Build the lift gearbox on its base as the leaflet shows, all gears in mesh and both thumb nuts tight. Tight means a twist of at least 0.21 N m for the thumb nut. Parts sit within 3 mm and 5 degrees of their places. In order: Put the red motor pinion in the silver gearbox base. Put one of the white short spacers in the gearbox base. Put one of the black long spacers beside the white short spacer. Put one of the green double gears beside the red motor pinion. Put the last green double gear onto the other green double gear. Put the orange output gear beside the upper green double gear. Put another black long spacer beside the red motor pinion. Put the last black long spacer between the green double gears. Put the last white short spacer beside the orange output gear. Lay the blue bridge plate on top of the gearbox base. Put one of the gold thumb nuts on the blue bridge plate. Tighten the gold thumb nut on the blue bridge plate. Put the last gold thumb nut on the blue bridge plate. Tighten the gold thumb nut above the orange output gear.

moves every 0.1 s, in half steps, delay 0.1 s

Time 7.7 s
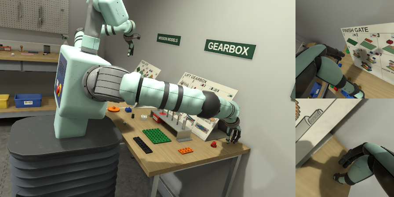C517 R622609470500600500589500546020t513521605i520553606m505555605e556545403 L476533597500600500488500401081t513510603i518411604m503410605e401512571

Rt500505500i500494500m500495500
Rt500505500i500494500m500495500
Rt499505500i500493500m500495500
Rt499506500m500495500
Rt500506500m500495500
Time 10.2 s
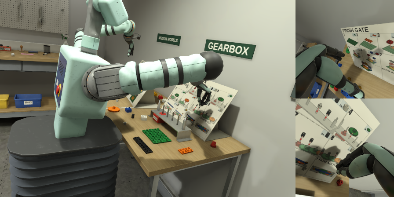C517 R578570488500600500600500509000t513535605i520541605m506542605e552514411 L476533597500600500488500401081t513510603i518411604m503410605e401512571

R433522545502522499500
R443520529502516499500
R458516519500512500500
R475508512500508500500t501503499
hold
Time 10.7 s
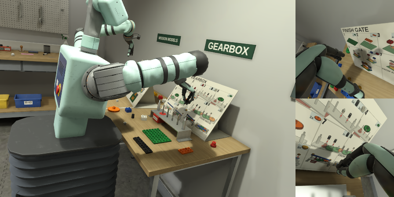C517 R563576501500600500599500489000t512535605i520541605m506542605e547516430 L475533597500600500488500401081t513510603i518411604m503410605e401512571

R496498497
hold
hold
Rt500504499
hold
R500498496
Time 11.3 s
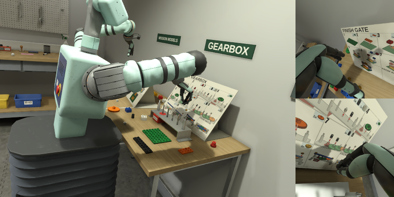C517 R562576502500600500599500488000t513535605i520541605m506542605e547516432 L475533597500600500488500401081t513510603i518411604m503410605e401512571

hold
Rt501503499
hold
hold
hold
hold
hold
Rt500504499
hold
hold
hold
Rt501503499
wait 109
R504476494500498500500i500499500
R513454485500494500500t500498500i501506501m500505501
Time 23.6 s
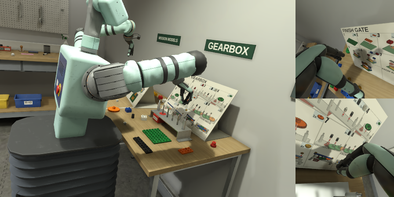C517 R562576502500600500599500488000t513535605i520541605m506542605e547516431 L476533597500600500488500401081t513510603i518411604m503410605e401512571

R531452468500488500500t500485501i501517502m501517502
R552458451500482500500t500476500i501525500m500526501
R564474435500476500500t500477500i500520500m500520500
R568488424500472500500t500485499i499515499m499514499e525516402
R562504416500472500500i499508499
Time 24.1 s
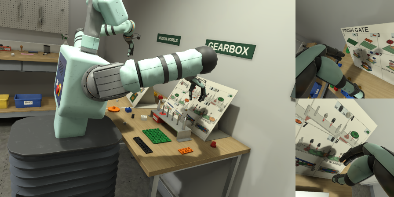C517 R575566490500600500600500505038t513514605i521564606m506565606e550511416 L475533597500600500488500401081t513510603i518411604m503410605e401512571

R554516411500474500500
R548528414500476500500
R549540420500476500500
R556554430500478500500
R561562441500478500500
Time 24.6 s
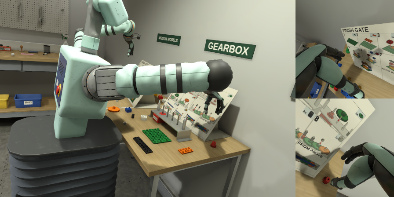C517 R590575467500600500596500529048t513509605i520570605m505569606e553518389 L475533597500600500488500401081t513510603i518411604m503410605e401512571

R563568455500478500500
R563572469500480500500
R554568488502486499500
R544558508502492499500
R530544517
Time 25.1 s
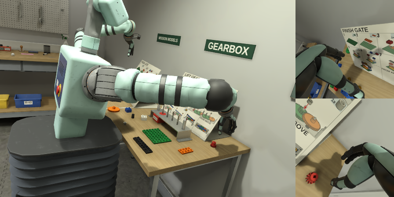C517 R607594459499600500589501546048t513509605i520570605m505569606e554530382 L476533596500600500488500401081t513510603i518411604m503410605e401512571

R517528518501498497500
R506512513
hold
hold
hold
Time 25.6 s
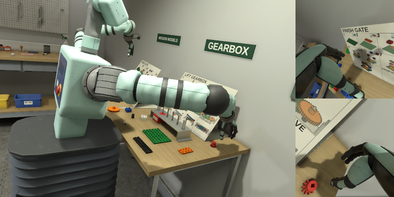C517 R610600462500600500588500547048t513509605i520570605m505569606e555536387 L476533597500600500488500401081t513510603i518411604m503410605e401512571

R500498500
hold
R488498499t500506500i500495500m500495500
R471496496
R460498494i500495500m500495500
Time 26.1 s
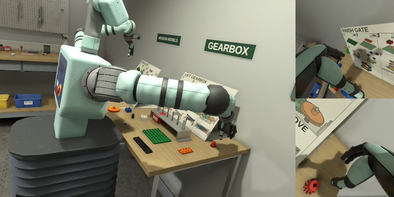C517 R609600462501600500588500547044t513511605i520568605m505567606e555536387 L476533597500600500488500401081t513510603i518411604m503410605e401512571

R455504494t500504500i500495500m500494500
R459512497499500503500t500504500i500495500m500494500
R468520497t500504500i500495500m500494500
R479526497t500504500i500495500m500494500
R488528497t500504500i500495500m500494500
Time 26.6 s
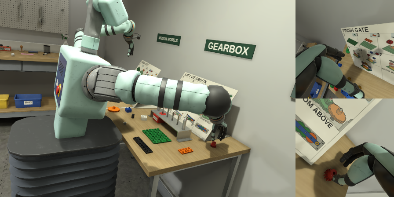C517 R599604462500600500588500547029t513518605i520560605m505559606e554535384 L475533597500600500488500401081t513510603i518411604m503410605e401512571

R493522499t500505500i500495500m500494500
R496514497t500505500i500495500m500494500
R498508496t500505500i500495500m500494500
Rt500505500i500495500m500494500
R497498499500502500500t500501500i500495500m500494500
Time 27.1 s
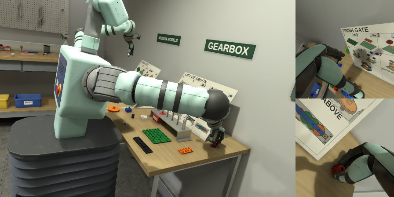C517 R598609461500600500588500547016t513523605i520553605m505550606e554539384 L476533597500600500488500401081t513510603i518411604m503410605e401512571

Ri500494500m500499500
Rt500500499i500494500
Ri500494500m500501499
Rt500506499i499498499m500497499
R499498498t500512498i499497498m500495498
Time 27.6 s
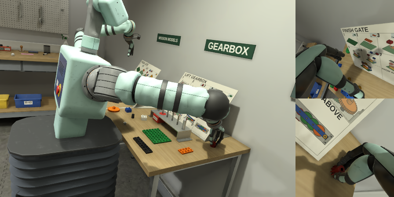C517 R598609462500600500589501546013t513522605i521547606m505548605e555539384 L476533597500600500488500401081t513510603i518411604m503410605e401512571

Rt501514497i499497498m500494498
R499498498500498500500i499496498
R499492498t501511497i499495498m500494498
R499482498t501511497
R499464498t501511497
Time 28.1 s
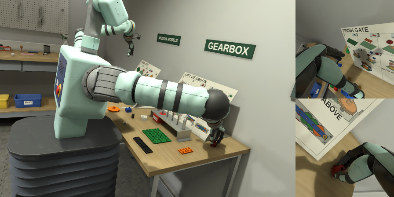C517 R598608462499600500588501547011t513525605i520548605m506548606e555538384 L476533597500600500488500401081t513510603i518411604m503410605e401512571

R497446499t501512497i498494498m499493497
R499432498
R499420498
R499414498
R499416498t501513496
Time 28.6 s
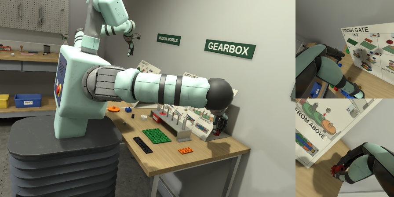C517 R598591462500600500588500547011t513525605i520548606m505547606e554530382 L476533597500600500488500401081t513510603i518411604m503410605e401512571

R499428498t501514496
R497446499i499493498
R499466498i499493497m500493496
hold
R498496496m500492496
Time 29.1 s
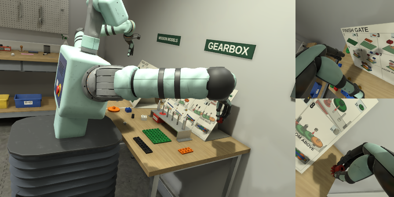C517 R598576462500600500588501547010t513525605i520548605m505547606e552522381 L476533597500600500488500401081t513510603i518411604m503410605e401512571

Rt501515496
hold
B498503500
B492514500
B484527499
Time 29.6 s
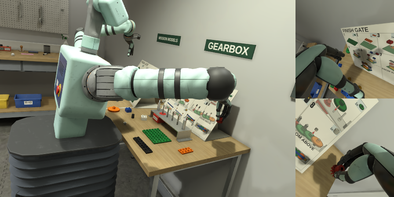C517 R597577462499600500588501547010t513525605i520548605m506547605e552522381 L475533597499600501488500401081t513510603i518411604m503410605e400512571

B477537499
B474542500
B476540500
B481533500
B488520500
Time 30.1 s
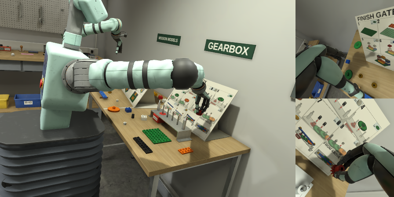C517 R574575475500600499588500547010t513525605i520548605m506547606e532522392 L452533610501600500488500401081t513510603i518411604m503410605e381512583

hold
hold
L507492490500500500500
L493496499
hold
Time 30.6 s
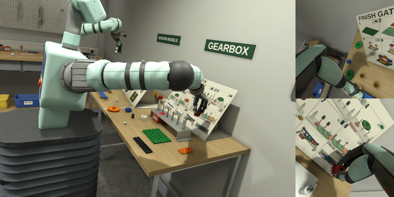C517 R574577475499600500588501547010t513525605i520548605m506547606e527522395 L453533610500600500487500401081t513510603i518411604m503410605e377512586

hold
hold
hold
hold
hold
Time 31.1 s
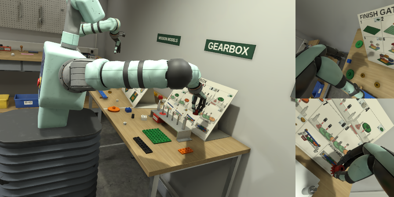C517 R573577476499600500588501547010t513525605i520548605m506547606e527522395 L451533611500600500487500401081t513510603i518411604m503410605e376512586

R484494512502506499500
R466490531501514497500
R456490547499520498500
R449490557500526500500
R441488563500530500500
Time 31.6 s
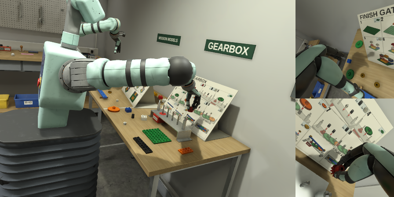C517 R566575484500600500593500536010t513525605i520548605m506547606e528520401 L451533611500600500488500401081t513510603i518411604m503410605e376512586

R436488567500530500500
R435488568500530500500
R436488567500530500500
R435486568500532500500
R437490564500530500500
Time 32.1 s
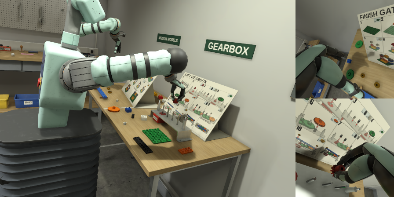C517 R549573504500600500600500507010t514525605i520548605m506547605e528515425 L451533611500600500488500401081t513510603i518411604m503410605e376512586

R447504556500526500500
R458518542500520500500
R475526523500512500500
R490526507
R497516499
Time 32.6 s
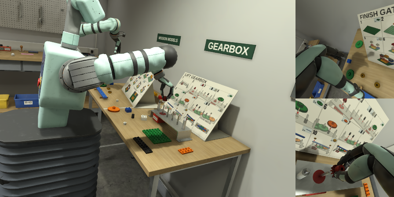C517 R538577516500600499599500487010t514525605i520548605m506547605e522515446 L451533612500600500487500401081t513510603i518411604m503410605e376512586

hold
hold
hold
hold
hold
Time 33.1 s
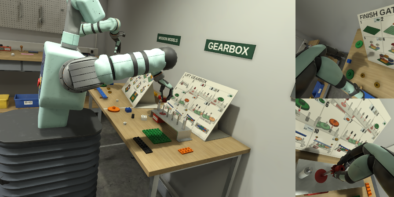C517 R538579516500600499599500487010t514525605i520548605m506547605e522516446 L451533611500600500487500401081t513510603i518411604m503410605e376512586

R502500499503500501500
R503502501
R500504500
R498508496
R498508496
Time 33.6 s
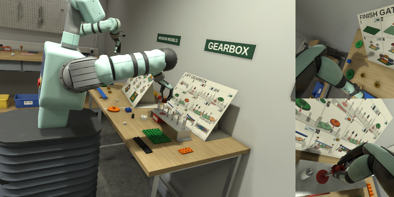C517 R538580517500600501599500487010t514525605i520548605m506547605e522517447 L451533611500600500487500401081t513510603i518411604m503410605e376512586

R499508498
R501508497
R500508496
R498508496
R499508498e502516504
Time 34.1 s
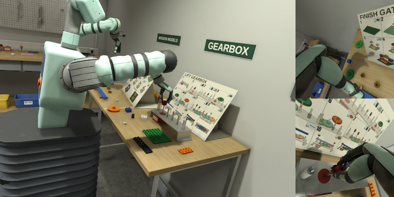C517 R538583517500600501599500487010t514525605i520548605m506547605e522519447 L451533611500600500487500401081t513510603i518411604m503410605e376512586

R499508498
R497508499
R497508499
R499508498t501515495i499494498m499492497
R499510498
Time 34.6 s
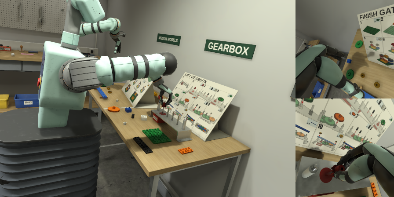C517 R538586517500600500599500487010t513525605i520548605m506548606e523522447 L451533611500600500487500401081t513510603i518411604m503410605e376512586

R497510499
R498508496e498500505
R498508496e496494506
R499508498
R499506498
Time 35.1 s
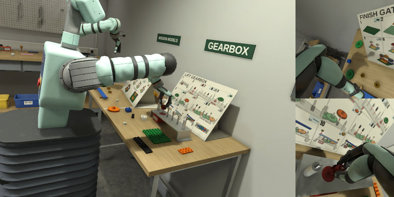C517 R538589517500600500599500487010t514526605i521548605m506548606e523522448 L451533611500600500487500401081t513510603i518411604m503410605e376512586

R499508498
R499508498
R499508498
R499510498
R497510499
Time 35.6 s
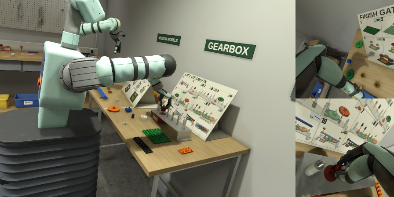C517 R538592517500600500599500487010t514525605i521548605m506548606e523524448 L451533611500600500487500401081t513510603i518411604m503410605e376512586

R497508499
R499508498
R499508498
R497508499
R497508499
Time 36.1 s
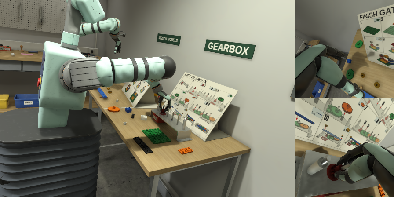C517 R538596517500600500599500487010t514525605i521548605m506548606e523526449 L451533611500600500487500401081t513510603i518411604m503410605e376512586

R499504498
hold
hold
Rt500507498i499497499m500496498
R499498498500502500500t500499500i500499500m500499500
Ri500501500m500501500
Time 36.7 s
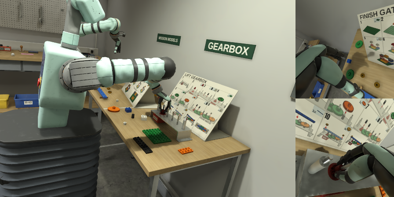C517 R538597517500600500599500487010t514525605i521548605m506548606e523527449 L451533611500600500487500401081t513510603i518411604m503410605e376512586

R499496498t500499500i500502500m500502500
R499486498500498500500t500499500i500503500m500503500
R498472496t500498500i500503500m500503500
R498454496t500492500i500510500m500512500
R498442496t500488500i499514500m500515500
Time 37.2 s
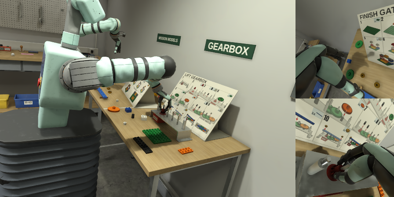C517 R538594517500600500599500487016t513523605i521551606m506551606e523525449 L451533611500600500487500401081t513510603i518411604m503410605e376512586

R496428495t500487500i499516500m500516500
R489424492500504500500t500492500m500510499
R463450477500516500500
R435480464500526500500e493482503
R421506457498530501500
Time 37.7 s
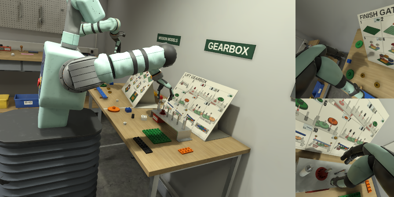C517 R534578515500600501598500482046t513510605i520568606m506568605e521513447 L451533611500600500487500401081t513510603i518411604m503410605e376512586

R417522455499532503500t500501500
R415526454499534503500
R415528454498534501500
R415530454498532501500
R415530456498532501500e497536526
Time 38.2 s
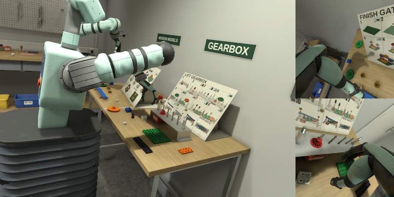C517 R511583503500600501588500453046t513510605i520569606m506569605e519513450 L451533611500600500487500401081t513510603i518411604m503410605e376512586

R415530456498534501500
R418530457499532503500e491536528
R432538463499526503500
R449546471500520500500
R469542481500512500500
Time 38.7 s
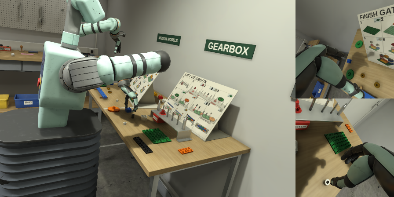C517 R490592492500600501572500430046t513510605i520569606m506569605e517523457 L451533611500600500487500401081t513510603i518411604m503410605e376512586

R487532491
R496518495
hold
hold
hold
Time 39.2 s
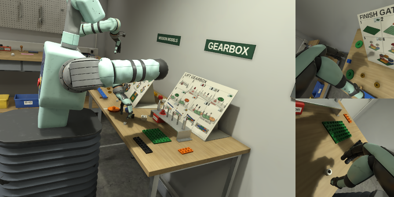C517 R486600490500600500568500427046t513510605i520569606m506569605e517530460 L451533611500600500487500401081t513510603i518411604m503410605e376512586

R502504499t500505500i500495500m500495500
R504512500
R504520500i500495500m500495500
R503528501500500500500t499504500i500494500m500495500
R502532499t499505500i500494500m500495500
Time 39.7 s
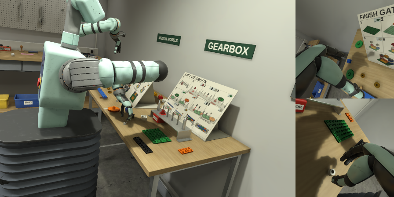C517 R487604490500600500568500427037t513515605i520564606m506564605e517532460 L451533611500600500487500401081t513510603i518411604m503410605e376512586

R501530497i500494500m500495500
R499522498500500500500t500505500i500494500m500495500
R498516496t500505500i500494500m500495500
Rt500506500i500494500m500495500
Rt500506500i500494500m500495500
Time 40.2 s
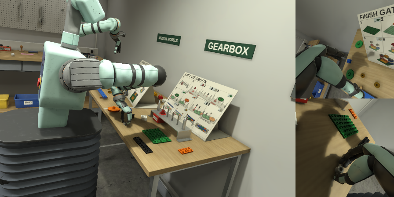C517 R487611490500600500568500427022t513521605i520555606m506556605e516538461 L451533611500600500487500401081t513510603i518411604m503410605e376512586

R499498498501502502500t500506500i500494500m500495500
Rt500506500i500493500m500495500
R499496498500500500500t500506499i500493499m500495500
Rt500501499i499499499m500495500
Rt501505499i499496499m500499500
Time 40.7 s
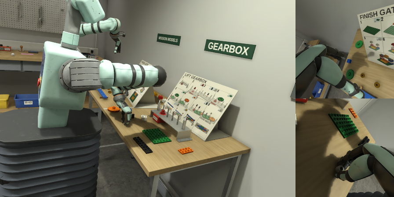C517 R487611491500600500567500426010t512526605i521548606m506550606e516538461 L451533611500600500487500401081t513510603i518411604m503410605e376512586

Rt502511497i498494498m499497498
Rt502517495i498491497m499496497
Rt501513496i498493497
R498490496m500496498
R498482496
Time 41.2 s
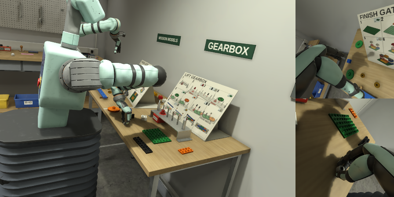C517 R487611491500600500567500426008t512528605i520548606m505550605e516538461 L451533611500600500487500401081t513510603i518411604m503410605e376512586

R499470498
R501458497
R500450496e504470494
R499450498500498500500e502470495
R499458498t503513496i498492498m500495498
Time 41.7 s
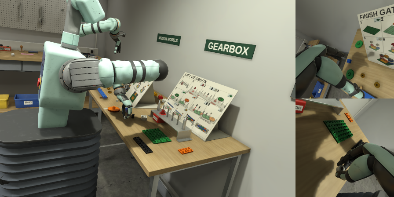C517 R487601490500600500568500426009t512528605i520548606m505550605e517531459 L451533611500600500487500401081t513510603i518411604m503410605e376512586

R499470498t502511497
R498484496
hold
hold
hold
hold
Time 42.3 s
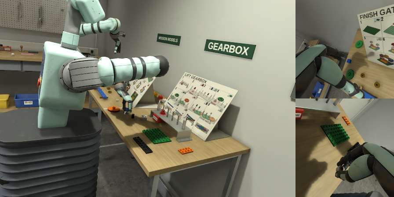C517 R487596490500600500568500427009t512527605i520548606m505550605e517527459 L451533611500600500487500401081t513510603i518411604m503410605e376512586

R505476497
R515456500501496497500
R538452502501488497500
R563458504500482500500
R581466504500478500500
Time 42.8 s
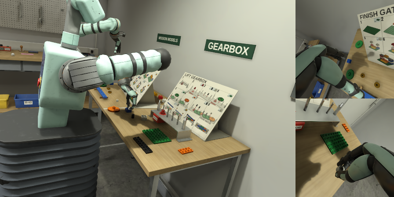C517 R493587491500600500572500431009t512527605i520548606m505550605e518519456 L451533611500600500487500401081t513510603i518411604m503410605e376512586

R592472503500474500500t502513496e518466448
R597472505502472499500t503514496e518474448
R597472505501472497500t503515495i498491496m499494497e514478449
R596474506501472497500t503516495
R596476506499472498500
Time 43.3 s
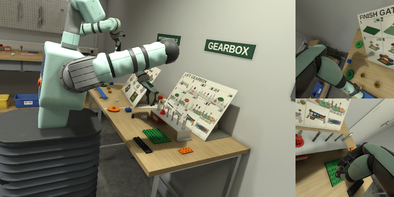C517 R520580493500600500587500451008t512528605i520548606m505549605e522509441 L451533611500600500487500401081t513510603i518411604m503410605e376512586

R597474505501472497500
R595476504502472499500
R586490504502476499500
R570506503501480497500
R542520500501488497500
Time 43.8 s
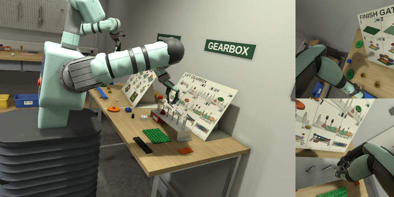C517 R545576495500600500597500474008t512528605i520548606m505549605e525508430 L451533611500600500487500401081t513510603i518411604m503410605e376512586

R518526501
R504518498502498499500t502513496i499492497m500495498
Rt502511497i499493498m500496499
hold
hold
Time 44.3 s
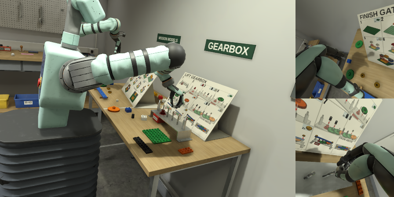C517 R549580496500600500598500478008t512528605i521548606m505550605e526512429 L451533611500600500487500401081t513510603i518411604m503410605e376512586

R499498498
hold
R497500499
R497504499
R498506496
R498508496
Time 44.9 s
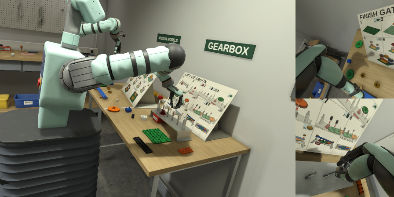C517 R549581496500600500598500478008t512528605i521548606m505550605e526512430 L451533611500600500487500401081t513510603i518411604m503410605e376512586

R499508498
R499508498
R498508496
R498508496
R499506498
